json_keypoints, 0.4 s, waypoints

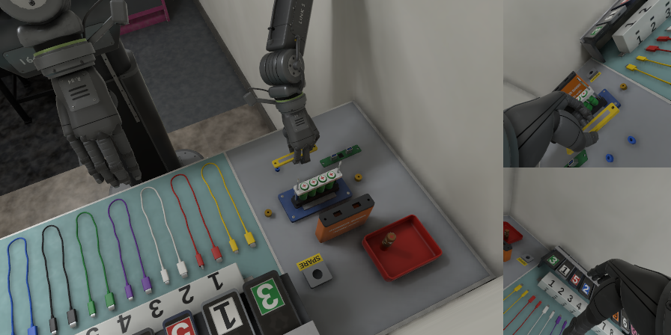R 468 74 379, 0 0 -100, 100 0 0, 81, tips 13 -10 103, 18 89 104, 3 90 105, -11 90 102, -24 88 86. L 412 377 83, -1 0 -100, -100 0 1, 13, tips 13 -27 104, 20 -53 105, 4 -52 105, -8 -34 49, -18 -34 44. Base. Camera 805 147 774, -50 16 -85, 39 92 -6
{"right": {"points": [468.4, 74.5, 499.4, 417.8, 74.4, 379.6, 518.4, 74.3, 379.3], "thumb": [12.5, -10.4, 103.3], "index": [17.8, 89.0, 104.3], "middle": [3.3, 89.6, 105.3], "ring": [-10.6, 89.9, 102.2], "little": [-23.7, 87.8, 85.8]}, "left": {"points": [412.6, 376.6, 202.7, 395.4, 377.0, 82.8, 428.4, 377.1, 82.6], "thumb": [12.8, -26.9, 103.9], "index": [19.8, -52.6, 105.1], "middle": [4.5, -52.4, 104.9], "ring": [-8.3, -34.3, 48.8], "little": [-18.0, -33.8, 44.3]}, "base": [0.0, 0.0, 0.000]}

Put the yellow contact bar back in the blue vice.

{"right": {"points": [469.0, 74.5, 499.1, 418.4, 74.5, 379.2, 519.0, 74.4, 379.0]}, "left": {"points": [482.5, 390.0, 261.3, 471.9, 390.2, 141.4, 491.9, 390.3, 141.3], "thumb": [14.7, -42.2, 98.6], "index": [18.7, -44.6, 102.4], "middle": [4.3, -43.6, 101.1], "ring": [-8.4, -34.9, 47.8], "little": [-17.7, -33.9, 44.0]}, "base": [0.1, 0.1, 0.000]}
